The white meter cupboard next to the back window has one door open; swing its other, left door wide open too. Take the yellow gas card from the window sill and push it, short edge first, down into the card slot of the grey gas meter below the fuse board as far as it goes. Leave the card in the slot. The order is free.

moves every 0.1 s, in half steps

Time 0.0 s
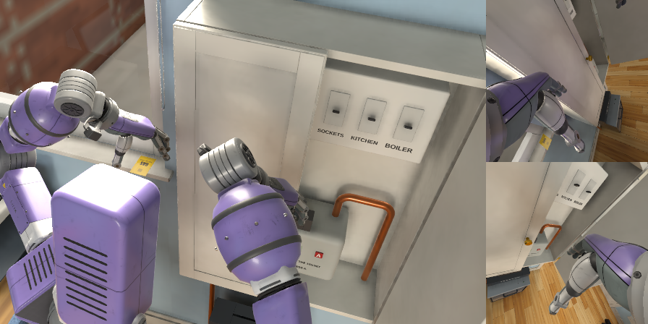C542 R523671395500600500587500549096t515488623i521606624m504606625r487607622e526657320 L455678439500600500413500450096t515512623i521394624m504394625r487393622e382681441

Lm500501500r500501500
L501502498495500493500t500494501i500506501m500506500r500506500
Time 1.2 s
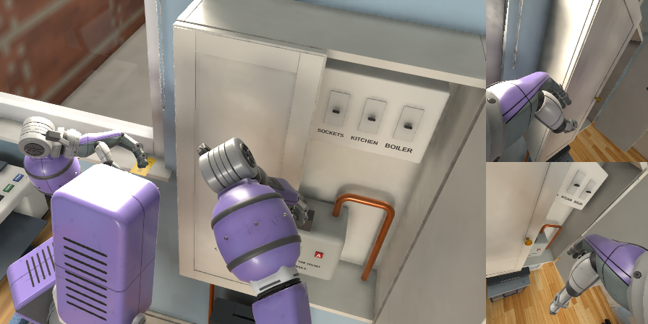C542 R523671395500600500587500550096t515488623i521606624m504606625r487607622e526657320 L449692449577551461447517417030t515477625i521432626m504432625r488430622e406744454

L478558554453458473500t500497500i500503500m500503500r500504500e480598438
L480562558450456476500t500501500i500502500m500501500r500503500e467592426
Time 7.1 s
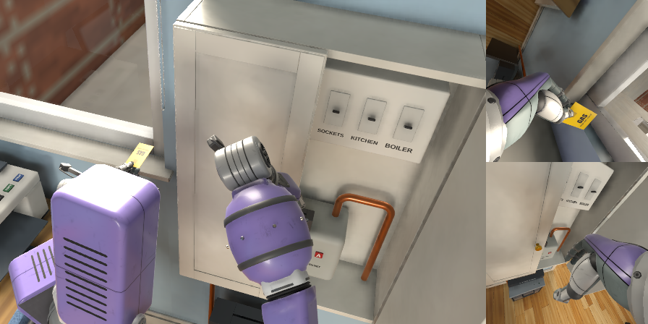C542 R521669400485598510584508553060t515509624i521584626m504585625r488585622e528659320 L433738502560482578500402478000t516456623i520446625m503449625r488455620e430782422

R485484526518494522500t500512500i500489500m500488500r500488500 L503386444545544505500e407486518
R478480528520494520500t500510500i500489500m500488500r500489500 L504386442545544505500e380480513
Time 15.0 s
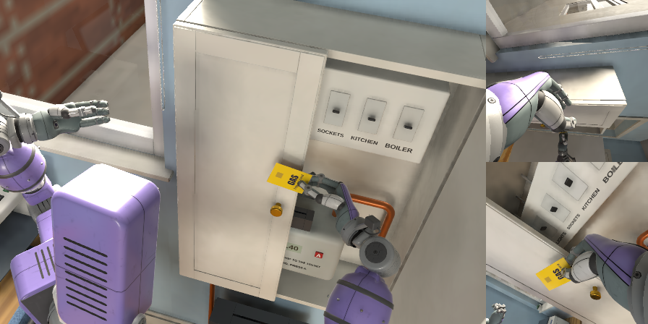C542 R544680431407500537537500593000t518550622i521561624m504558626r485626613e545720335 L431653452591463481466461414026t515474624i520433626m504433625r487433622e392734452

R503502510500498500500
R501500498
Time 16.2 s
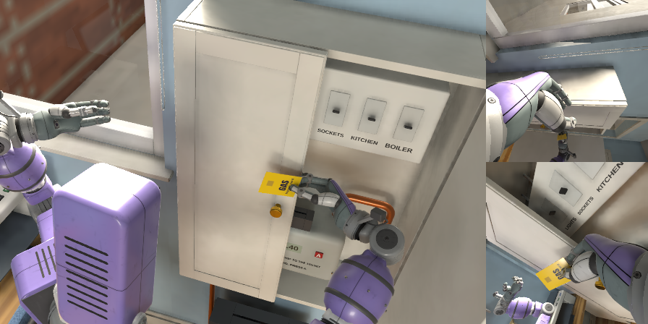C542 R539681426401502512512499599000t518550622i521561624m504558626r485633608e540711344 L432654453591463481466461414026t515474624i520433626m504433625r487433622e392734452

R484496426498488493500t498503496i499489496r500487509
R472498422497498490500t498503496i499488496r500495504
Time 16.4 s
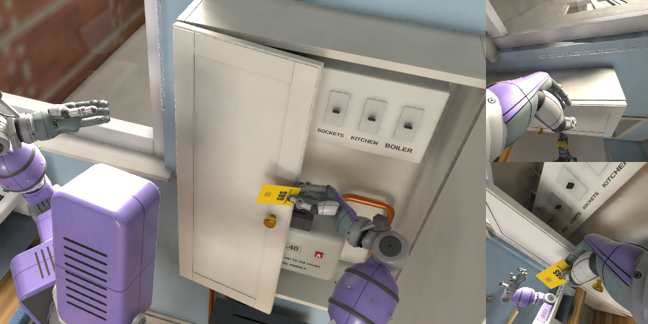C542 R537681418400505508508500600000t516547621i521558623m503560625r485624615e542714340 L431653452591463481466461414026t515474624i520433626m504433625r487433622e392734452

R463502420499502489500t499509494m500498499r500498501
R453500420499502489500t501514493m501497499
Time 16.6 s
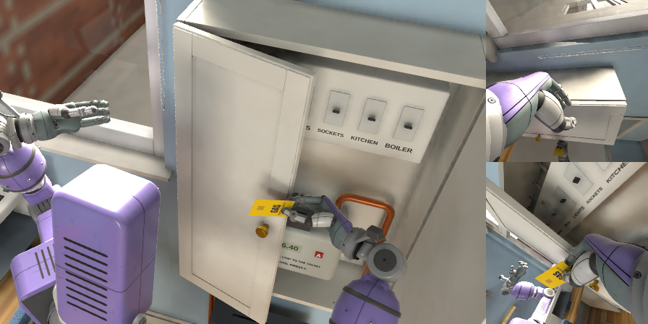C542 R533681410401510510510500600000t516546620i521557623m503560625r485623615e546720331 L431653452591463481466461414026t515474624i520433626m504433625r487433622e392734452

R449498422499502492500t502515493m501495499
R445498424499502492500e516528424
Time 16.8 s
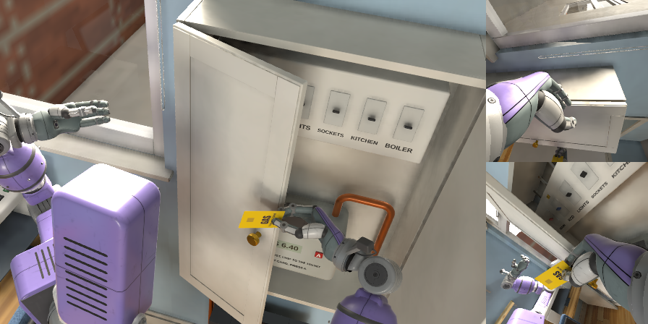C542 R527681402401513511511500599000t516547620i521558623m504559626r485624615e548725323 L431653452591463481466461414026t515474624i520433626m504433625r487433622e392734452

R440500430497504490500
R437500435499504489500
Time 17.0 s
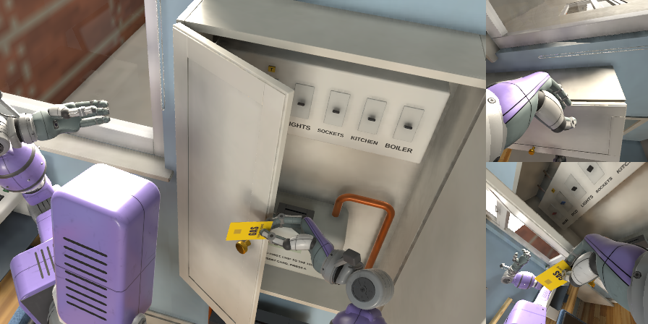C542 R523681396402516512512500599000t516547620i521558623m504559626r485623615e550727315 L431653452591463481466461414026t515474624i520433626m504433625r487433622e392734452

R434500441500506490500
R431500446499506492500
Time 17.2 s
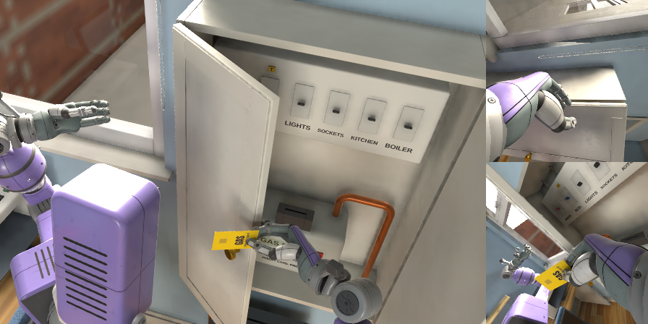C542 R514681389403520515515500599000t516547620i521558623m504559626r485623615e550728309 L431653452591463481466461414026t515474624i520433626m504433625r487433622e392734452

R428500449499506492500
R429500454499504492500
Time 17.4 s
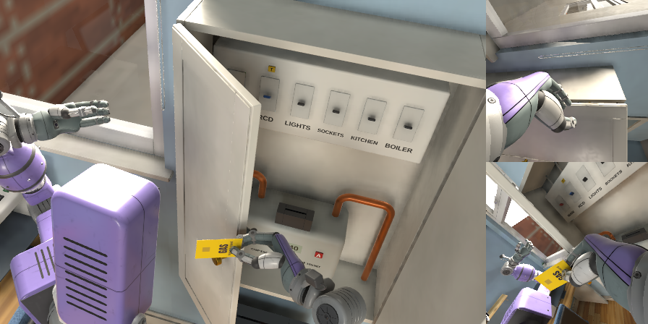C542 R506681383404523517518500598000t516547620i521558623m504559626r485623615e551728303 L431653452591463481466461414026t515474624i520433626m504433625r487433622e392734452

R442500467498504493500
R454498477499504494500
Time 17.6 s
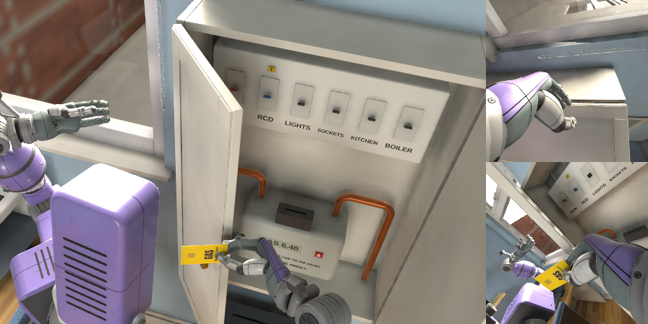C542 R501681380405526518519500598000t516547620i521558623m504559626r485623615e551728300 L431653452591463481466461414026t515474624i520433626m504433625r487433622e392734452

R471500485
R482500491500500497500
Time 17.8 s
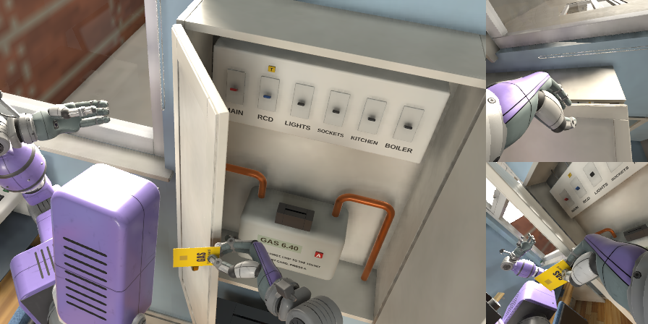C542 R498682379406527519520500598000t516547620i521558623m504559626r485623615e551727298 L431653452591463481466461414026t515474624i520433626m504433625r487433622e392734452

R492500497
hold
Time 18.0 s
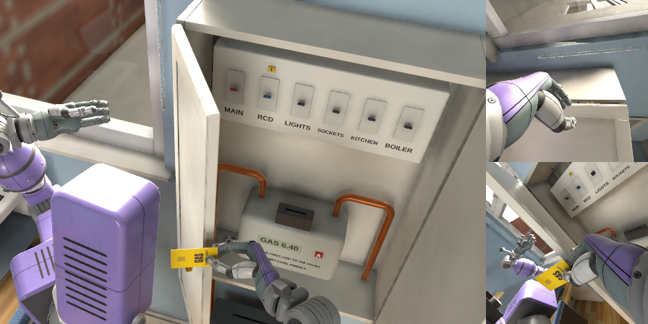C542 R497681379406527519520500598000t516547620i521558623m504559626r485623615e551726298 L431653452591463481466461414026t515474624i520433626m504433625r487433622e392734452

R500500500
hold
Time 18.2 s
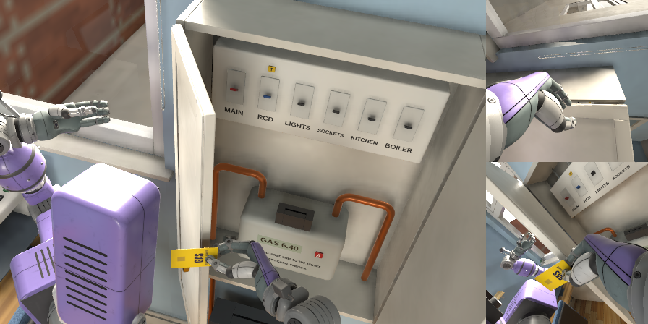C542 R497682379406527519520500598000t516547620i521558623m504559626r485623615e551726298 L431653452591463481466461414026t515474624i520433626m504433625r487433622e392734452

hold
R523498490499502492500e501488486
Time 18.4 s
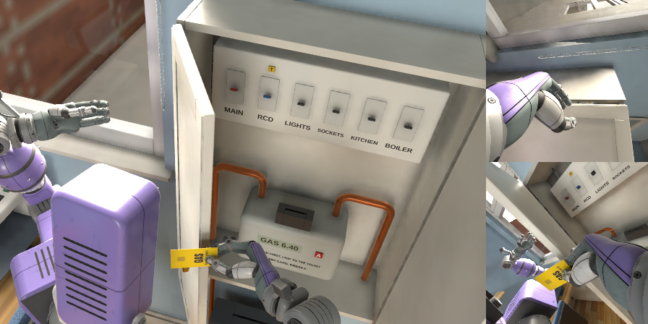C542 R497682379406528519520500598000t516547620i521558623m504559626r485623615e551726298 L431653452591463481466461414026t515474624i520433626m504433625r487433622e392734452

R552498482499504482500e502480478
R584500484499506469500e503468480
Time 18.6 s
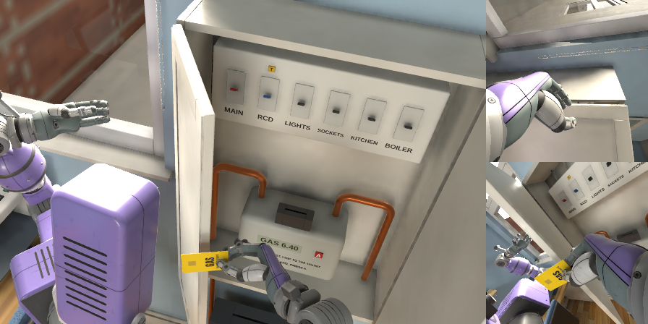C542 R504682376409536521522499598000t516547620i521558623m504559626r485623615e551724295 L431653452591463481466461414026t515474624i520433626m504433625r487433622e392734452

R601508498498508458500
R597516533497510449500
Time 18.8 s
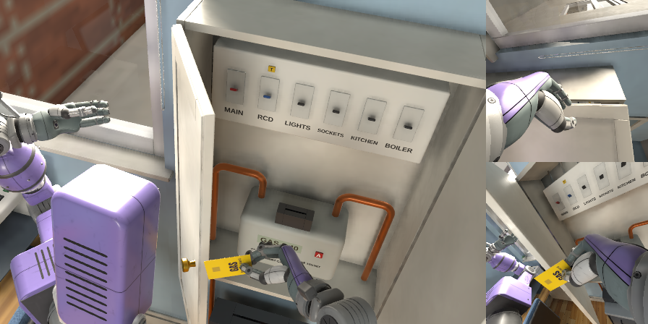C542 R516683377417550523524496597000t516547620i521558623m504559626r485623615e552720294 L431653452591463481466461414026t515474624i520433626m504433625r487433622e392734452

R581524566496510446500
R572532590496510443500
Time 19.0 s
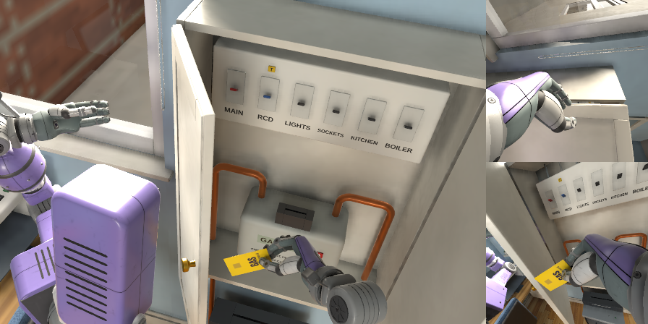C542 R524686385429566525526492596000t516547620i521558623m504559626r485623615e552716299 L431653452591463481466461414026t515474624i520433626m504433625r487433622e392734452

R566534597496510443500
R562536599498510445500
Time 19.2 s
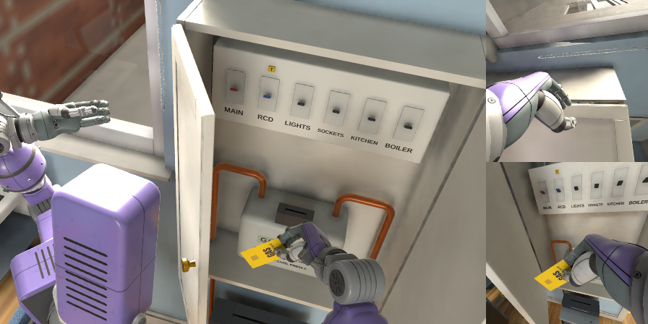C542 R532691395444579526527489595000t516547620i521558623m504559626r485623615e552711306 L431653452591463481466461414026t515474624i520433626m504433625r487433622e392734452

R559536600499510446500
R553538605498510445500
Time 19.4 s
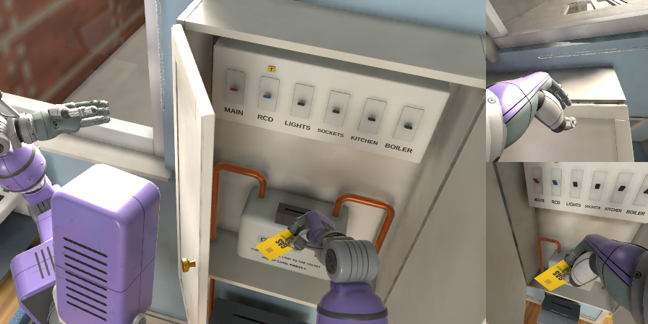C542 R539695405460588526528484595000t516547620i521558623m504559626r485623615e551708312 L431653452591463481467461414026t515474624i520433626m504433625r487433622e392734452

R543538610498512445500
R530540615498512445500
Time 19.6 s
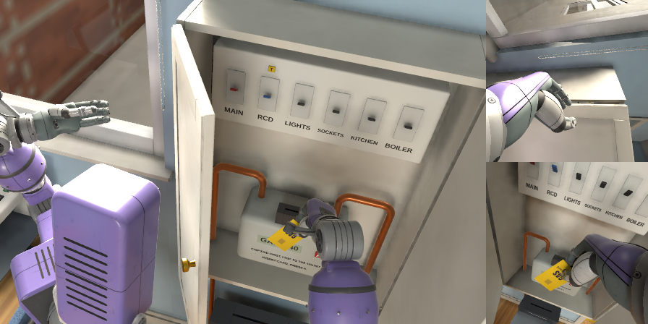C542 R544699416479594526528481594000t516547620i521558623m504559626r485623615e550705319 L431653452591463481467461414026t515474624i520433626m504433625r487433622e392734452

R520542617499510443500
R512544621499510443500
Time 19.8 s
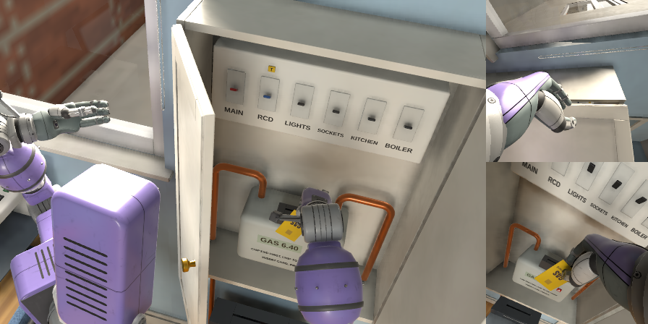C542 R547703428498597525527476593000t516547620i521558623m504559626r485623615e547702327 L431653452591463481467461414026t515474624i520433626m504433625r487433622e392734452

R506544622499510446500
R505544623500508452500
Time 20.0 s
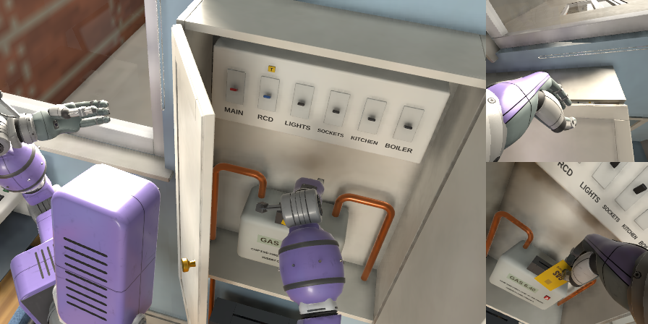C542 R548707437513596524526474593000t516547620i521558623m504559626r485623615e543700336 L431653452591463481467461414026t515474624i520433626m504433625r487433622e392734452

R506542619501506460500e442488590
R506538606501504473500e440478577
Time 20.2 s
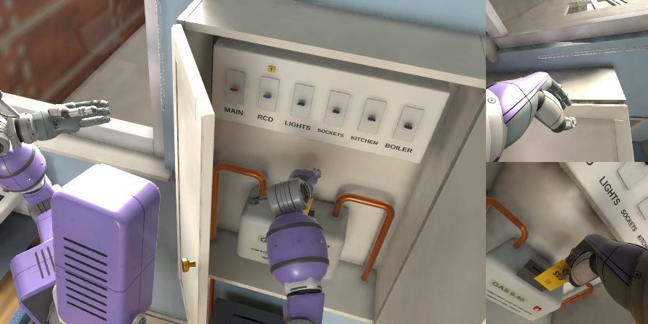C542 R550712452529593522524470592000t516547620i521558624m504559626r485623615e537699346 L431653452591463481467461414026t515474624i520433626m504433625r487433622e392734452

R505530585502502484500e443474562
R503520561502500491500e453484547
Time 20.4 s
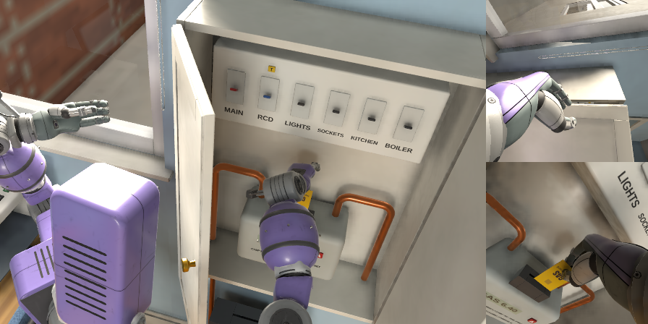C542 R551715460533592522523469592000t516547620i521558624m504559626r485623615e531696352 L431653452591463481466461414026t515474624i520433626m504433625r487433622e392734452

R502514540e467490532
R500506520502500497500
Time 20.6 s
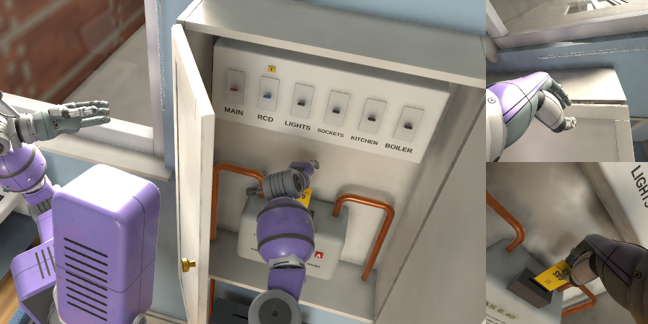C542 R552716463534591522523469592000t516547620i521558624m504559626r485623615e527695356 L431653452591463481466461414026t515474624i520433626m504433625r487433622e392734452

hold
hold
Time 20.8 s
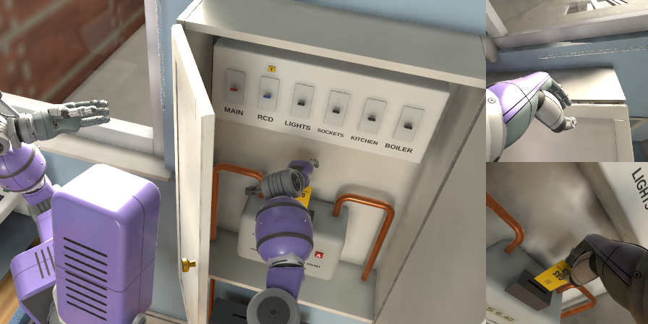C542 R552716463535591523523468592000t516547620i521558624m504559626r485623615e527695357 L431653452591463481466461414026t515474624i520433626m504433625r487433622e392734452

hold
R498506503
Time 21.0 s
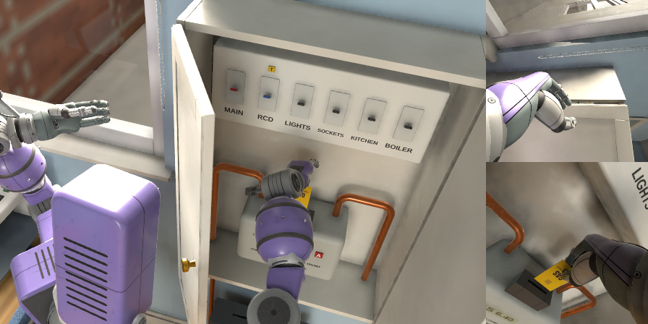C542 R551716463535591523523468592000t516547620i521558624m504559626r485623615e527695357 L431653452591463481466461414026t515474624i520433626m504433625r487433622e392734452

R498512503503500500500e505498494
R497516500e508496493
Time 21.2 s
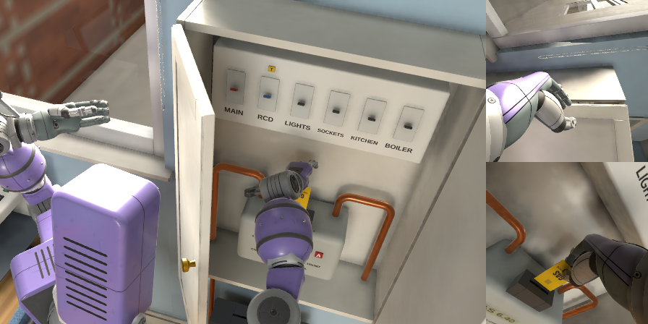C542 R551718464535591524523467592000t516547620i521558624m504559626r485623615e527695356 L431653452591463481466461414026t515474624i520433626m504433625r487433622e392734452

R500516500501500498500e505496494
R500518500
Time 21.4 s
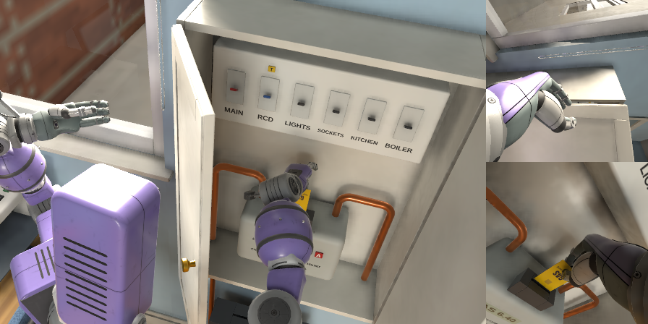C542 R551719464536590524523467592000t516547620i521558624m504559626r485623615e528694356 L431653452591463481466461414026t515474624i520433626m504433625r487433622e392734452

R500516500
R500520500
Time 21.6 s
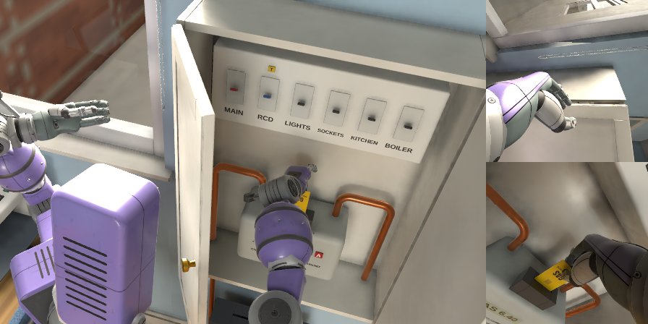C542 R551721464536590524523467592000t516547620i521558624m504559626r485623615e528695355 L431653452591463481466461414026t515474624i520433626m504433625r487433622e392734452

R500522500
R500526500
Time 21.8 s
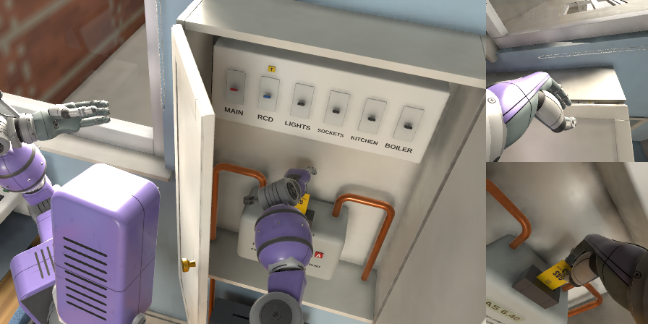C542 R551723464536590524523467592000t516547620i521558624m504559626r485623615e529696355 L431653452591463481466461414026t515474624i520433626m504433625r487433622e392734452

R500530500
R500532500
